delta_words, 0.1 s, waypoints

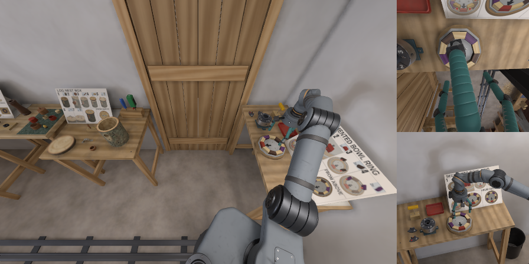R 508 676 511, 1 100 2, 67 1 -74, 118. Base. Camera 821, 0 78 63, 100 0 0

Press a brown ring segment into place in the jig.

R down 1 near 2 tipnear 1 open 10 B500500500
